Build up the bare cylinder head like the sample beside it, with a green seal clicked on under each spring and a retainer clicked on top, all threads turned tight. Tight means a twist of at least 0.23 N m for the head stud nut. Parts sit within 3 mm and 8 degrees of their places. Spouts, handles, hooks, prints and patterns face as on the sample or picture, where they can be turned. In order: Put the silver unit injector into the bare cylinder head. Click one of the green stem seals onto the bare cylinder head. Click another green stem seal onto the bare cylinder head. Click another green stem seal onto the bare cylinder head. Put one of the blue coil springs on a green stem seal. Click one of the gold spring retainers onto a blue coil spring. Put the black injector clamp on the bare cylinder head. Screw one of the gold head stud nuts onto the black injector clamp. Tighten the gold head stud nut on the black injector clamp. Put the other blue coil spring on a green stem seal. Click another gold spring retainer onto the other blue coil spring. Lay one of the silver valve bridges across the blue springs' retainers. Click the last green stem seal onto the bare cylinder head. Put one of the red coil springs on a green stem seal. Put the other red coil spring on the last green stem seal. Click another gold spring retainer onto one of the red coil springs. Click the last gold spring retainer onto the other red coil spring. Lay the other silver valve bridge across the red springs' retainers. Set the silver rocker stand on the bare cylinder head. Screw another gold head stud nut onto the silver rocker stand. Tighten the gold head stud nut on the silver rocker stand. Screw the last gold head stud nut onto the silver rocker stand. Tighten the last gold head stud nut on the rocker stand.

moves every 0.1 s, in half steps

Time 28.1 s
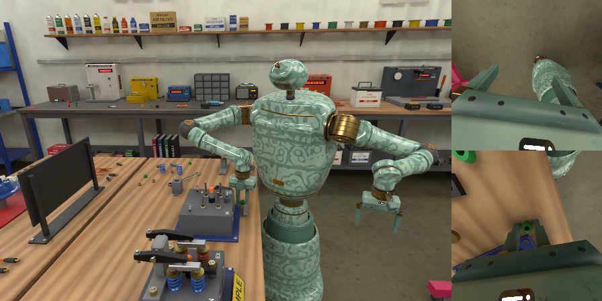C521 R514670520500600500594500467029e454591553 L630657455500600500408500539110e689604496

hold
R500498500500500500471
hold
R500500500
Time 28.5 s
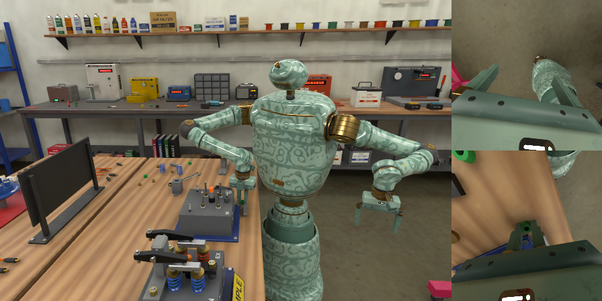C521 R514670520500600500594500467019e454591553 L630657455500600500408500539110e689604496

hold
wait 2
R501482497
R502460492
R502432480500508500500e496468498
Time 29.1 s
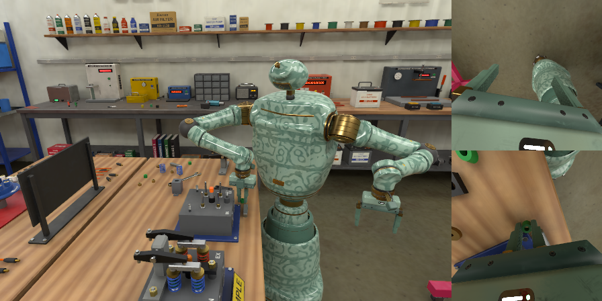C521 R514666519500600500594500466019e454588553 L630657455500600500408500539110e689604496

R501414471502518499500
R493404462502526499500
R487402456500530500500
R479404450500534500500
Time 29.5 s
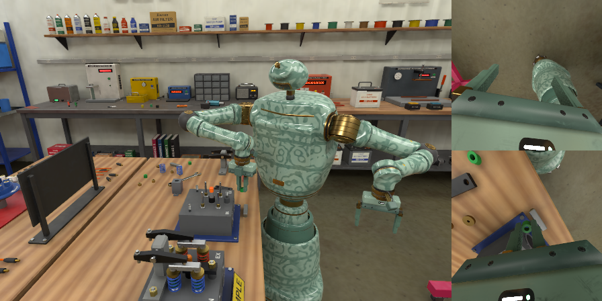C521 R513647511500600500587500451019e454579552 L630657455500600500408500539110e689604496

R469408446500534500500
R458416443500534500500
R449426440500534500500
R440438436500534500500
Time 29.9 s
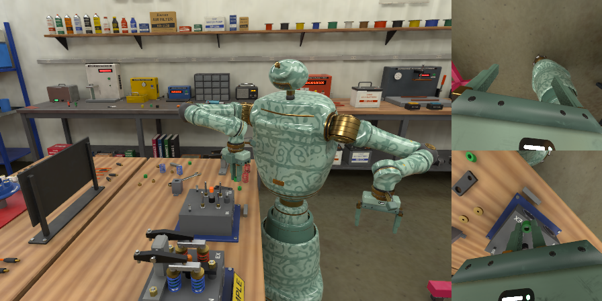C521 R505630499500600500573500431019e455569552 L630657455500600500408500539110e689604496

R430450435498534501500
R420466434498534501500
R415482437498534501500
R411500439498530501500
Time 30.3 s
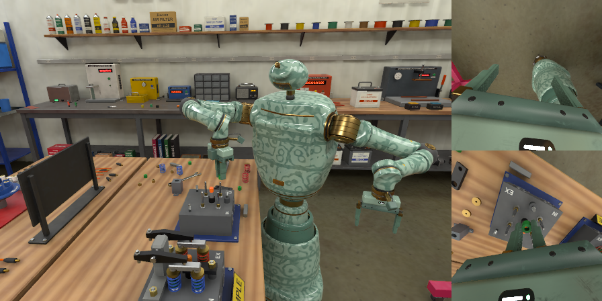C521 R489622486500600500554500416019e456565551 L630657455500600500408500539110e689604496

R412514444499526503500
R429520457499516503500
R450518472
R476516487498500501500
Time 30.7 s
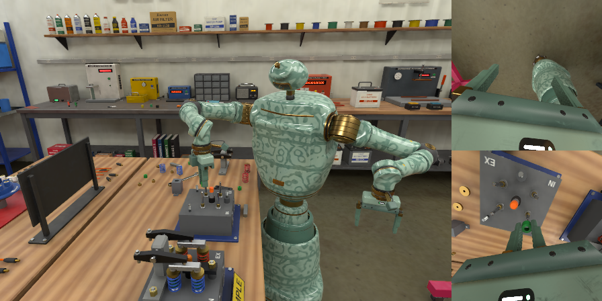C521 R474625476500600500543500409019e458566548 L630658455500600500408500539110e689604496

R491516496
R500512500
R500506500
R501502502
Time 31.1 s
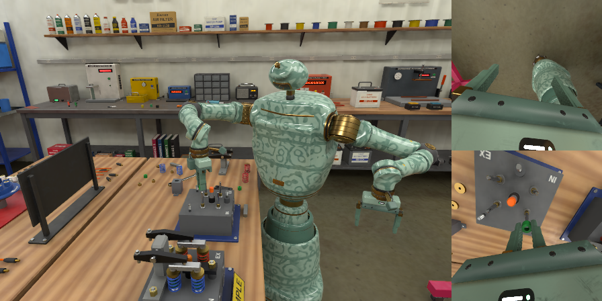C521 R473627476500600500543500410019e458568547 L630658455500600500408500539110e689604496

hold
hold
hold
R502504499501500502500
R503510501
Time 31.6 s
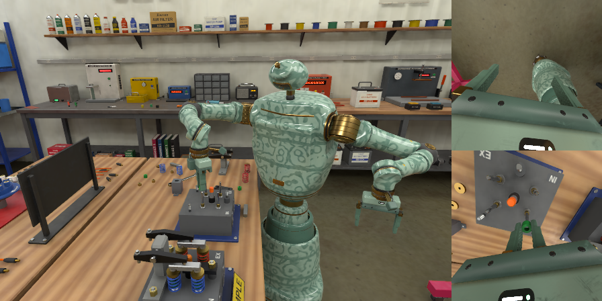C521 R473628476499600500543500410019e458568547 L630657455500600500408500539110e689604496

R503514501
R500514500
R500520500
R501526502
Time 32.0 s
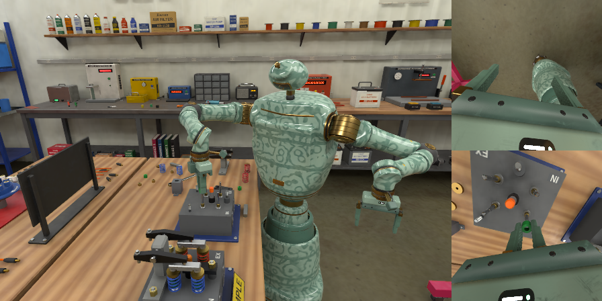C521 R473630476499600500543501410019e458570547 L630657455500600500408500539110e689604496

R501532502e497524499
R498536501e497528499
R498540501e497528499
R498540501
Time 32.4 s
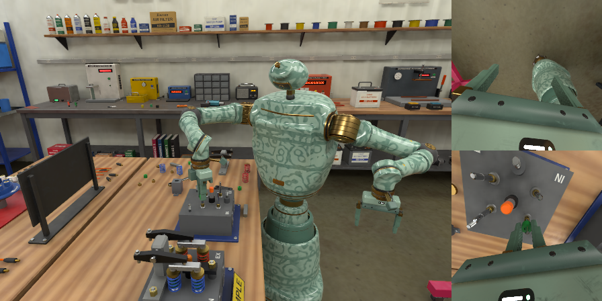C521 R473639476499600500543501410019e458575546 L630658455500600500408500539110e689604496

R501532502
R499524503
R499518503
R498516501
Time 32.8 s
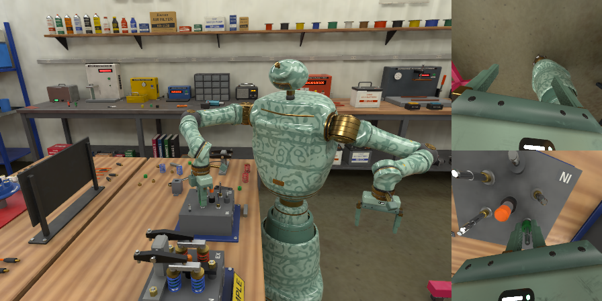C521 R473644476499600500543500410019e457578546 L630657455500600500408500539110e689604496

R498518501
R499522503
hold
R499522503
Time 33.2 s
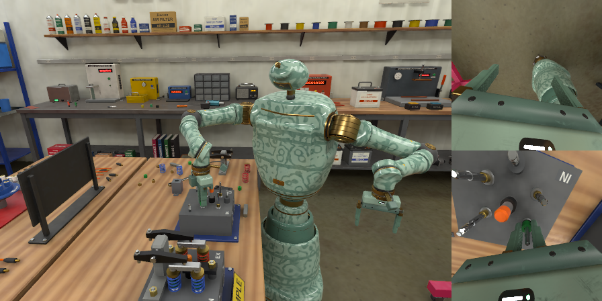C521 R473644476498600499543500410019e457578546 L630658455500600500408500539110e689604496

hold
hold
R499510503
R499500503
R499498503
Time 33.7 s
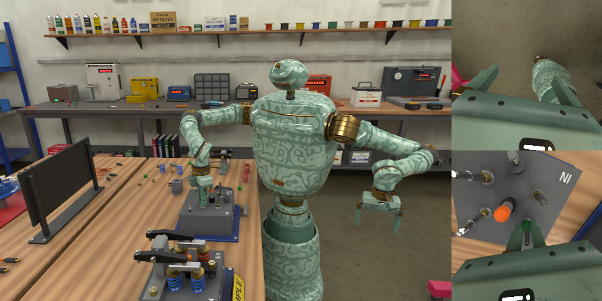C521 R473644476499600500543500410019e457578546 L630658455500600500408500539110e689604496

R499496503
hold
hold
R501498502
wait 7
R501498502500500500510
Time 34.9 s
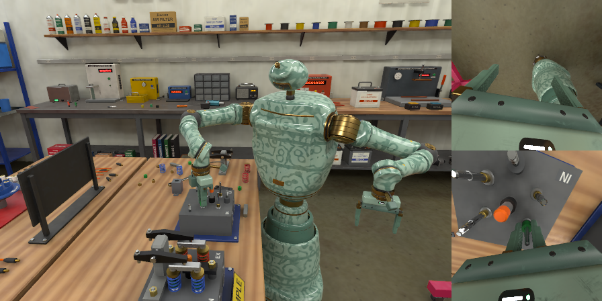C521 R473644476499600500543500410019e457578546 L630657455500600500408500539110e689604496

R501498502500500500509
R500490500
R498460501
R498424501
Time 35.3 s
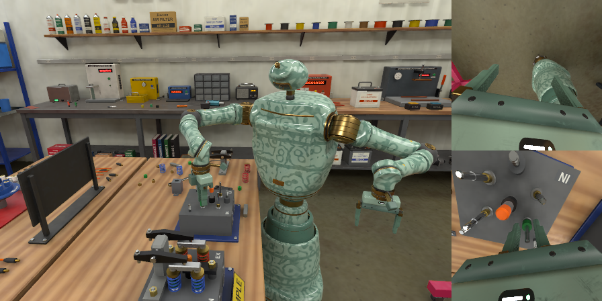C521 R473641476499600500543500410028e457576546 L630658455500600500408500539110e689604496

R499398503500502500500
R496398512500506500500
R471432541502518499500
R443472572502530499503
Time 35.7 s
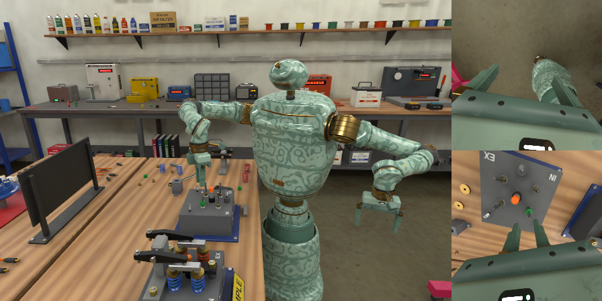C521 R471622479499600500538500407028e456565551 L630658455500600500408500539110e689604496

R430502589502536499500
R428512593500536500500
R430518592500536500500
R430520589502536499500
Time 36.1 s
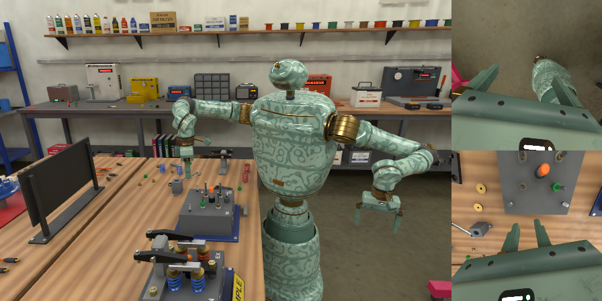C521 R458623495499600500516500401031e448567570 L630657455500600500408500539110e689604497

R429522590502536499500
R430524589503536501500
R431526591501536502503
R433526590500536500500
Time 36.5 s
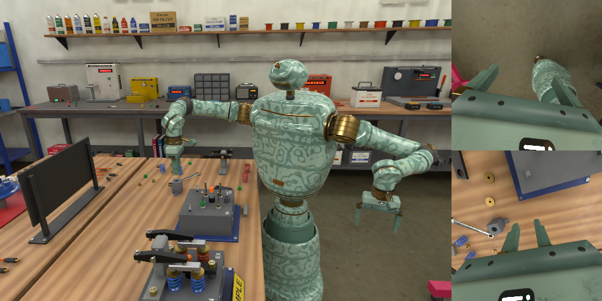C521 R442629517499600500486500401033e445571589 L630657455500600500408500539110e689604497

R430526589500536500500
R431526587502534499500
R429526588502534499500
R430528589501536502500
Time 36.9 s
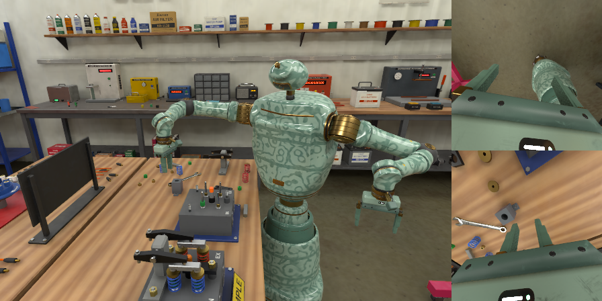C521 R427634535500600500462501408034e446575605 L630657455500600500408500539110e689604497

R430530589501536502503
R432530588500536500500
R431530587500536500500
R432532588500536500500
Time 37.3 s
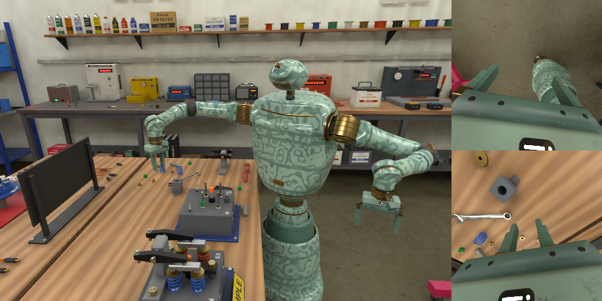C521 R413641554500600500439501421037e449578617 L630657455500600500408500539110e689604497

R433532586500534500500
R434534587501534502500
R433536586501534502503
R433538586500536500500
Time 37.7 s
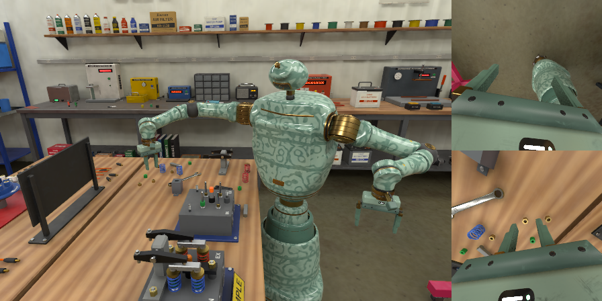C521 R399648572501600500421501438040e451581621 L630657455500600500408500539110e689604497

R433540583500536500500
R438540578501532502500
R451536562501518502500
R464530545499506503500
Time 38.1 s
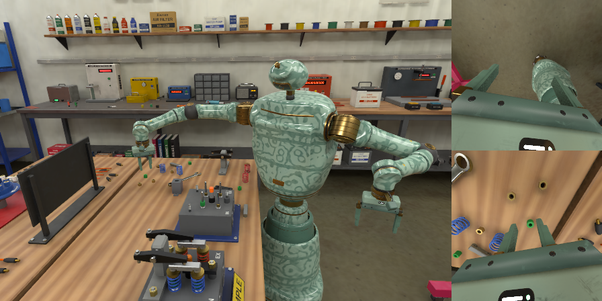C521 R387656588501600500410501457040e450584619 L630657455500600500408500539110e689604497

R480522524
R490514511
R495508503
R498506501
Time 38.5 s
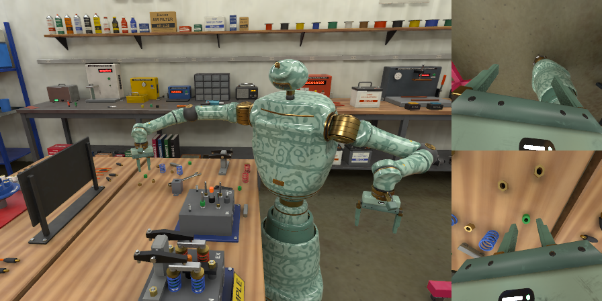C521 R384660592500600500410500457040e449585617 L630657455500600500408500539110e689604496

hold
hold
R502502499500500500493
R502520499
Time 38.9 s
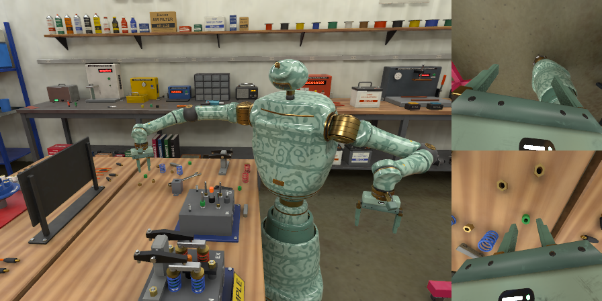C521 R384660592500600500410500457040e449586617 L630657455500600500408500539110e689604496

R503538501500502500491
R503544501
R501536502
R501520502
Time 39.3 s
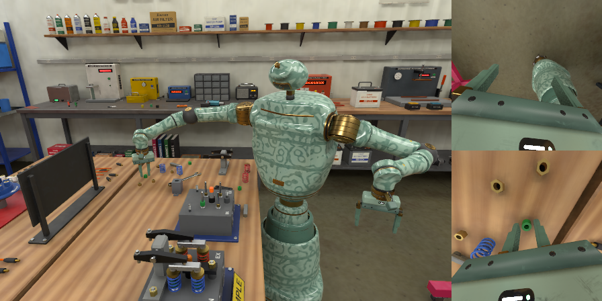C521 R384669592500600500410500457029e449589615 L630657455500600500408500539110e689604496

hold
hold
R500498500500500500471
hold
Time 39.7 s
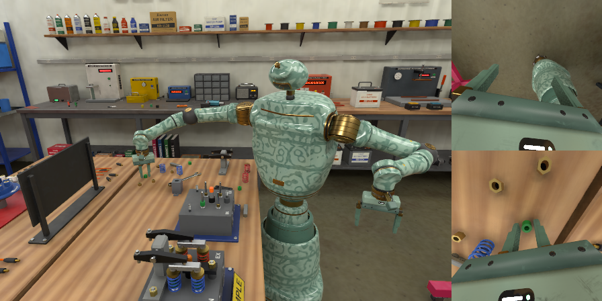C521 R384670592500600500410500457019e449589614 L630657455500600500408500539110e689604496

hold
hold
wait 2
R507484493
R517466482
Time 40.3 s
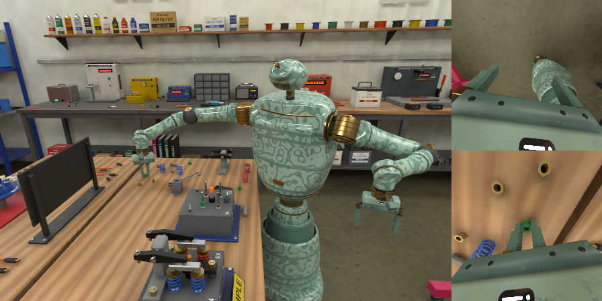C521 R385668591500600500410500457019e449589615 L630657455500600500408500539110e689604496

R535450462
R553444444
R563444431
R567446426501500497500
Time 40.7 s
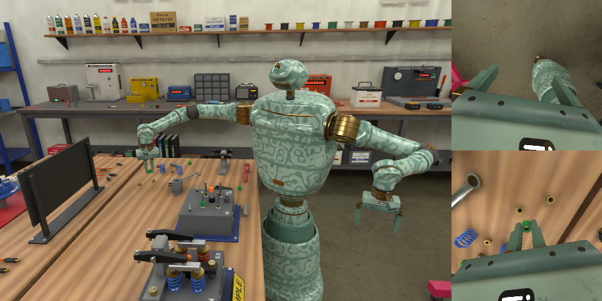C521 R394658581499600500410499457019e451584622 L630657455500600500408500539110e689604496

R570450422
R572452418
R572456418e494482490
R575458419
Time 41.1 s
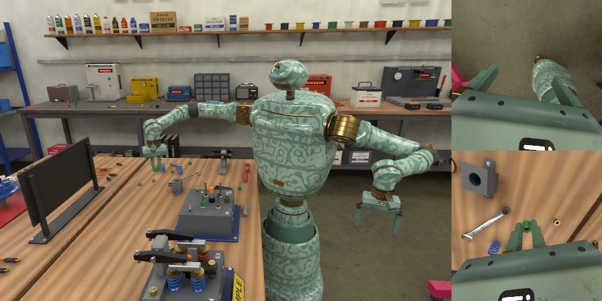C521 R410647562500600500409500457019e451581622 L630658455501600500408500539110e689604496

R575458419
R575460419
R574460417
R574464417
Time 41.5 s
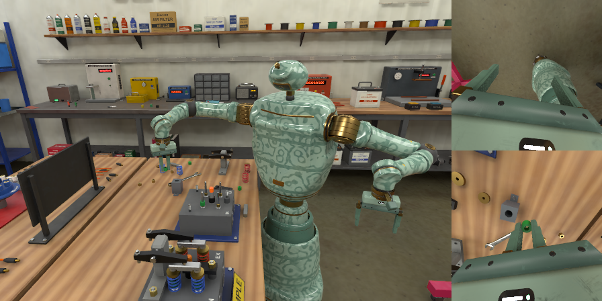C521 R425639545500600500409500458019e449578616 L630657455500600500408500539110e689604496

R574466417
R574466417
R574468417
R575470416
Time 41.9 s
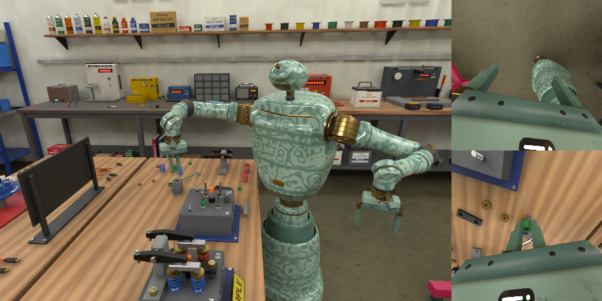C521 R441632528500600500409500458019e445575602 L630657455500600500408500539110e689604496

R575472416
R575472416
R575474416
R577476415
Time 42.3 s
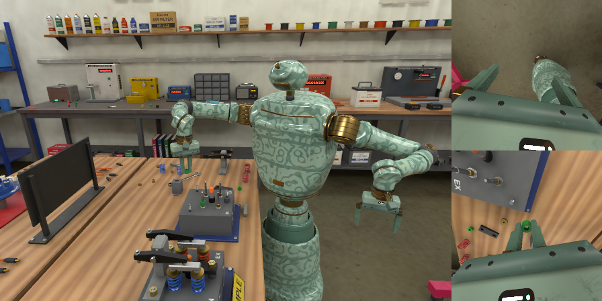C521 R456626510500600500409500458019e445572584 L630657455501600500408500539110e689604496

R575480416
R577482415
R577486415
R577492415
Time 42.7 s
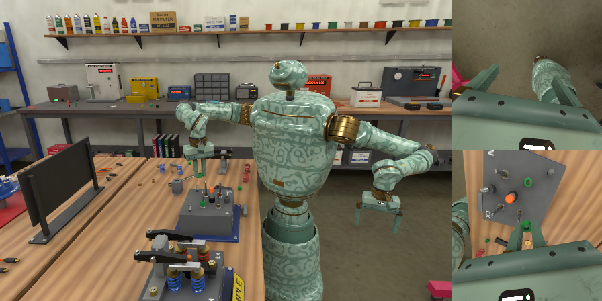C521 R470623494500600500409500458019e449570564 L630657455501600500408500539110e689604496

R574498415
R572504418
R560510433
R545512451
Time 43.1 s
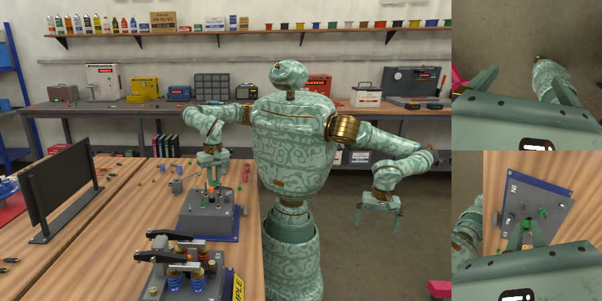C521 R486625476499600500409500458019e459570546 L630658455500600500408500539110e689604496

R524514474
R508514490
R499510498
R498506501
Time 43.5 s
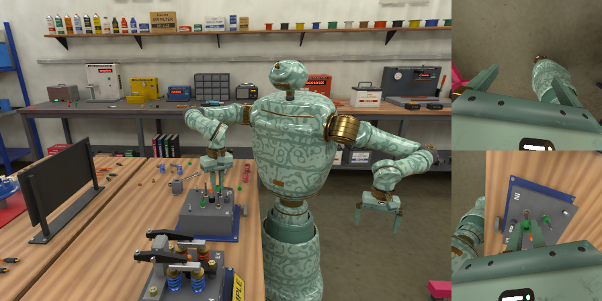C521 R488627474499600500409499458019e461572542 L630657455500600500408500539110e689604496

hold
hold
hold
R501504502
R502510503
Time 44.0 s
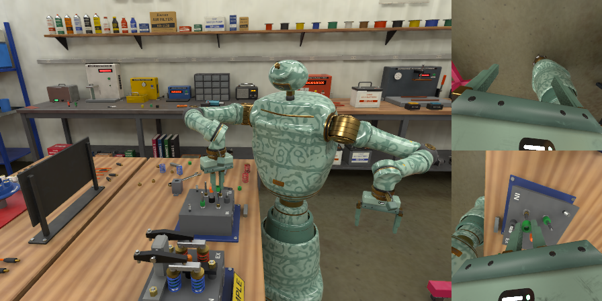C521 R488628474499600500409499458019e461573542 L630657455500600500408500539110e689604496

R500514504
R499514503
R500520500
R500526500
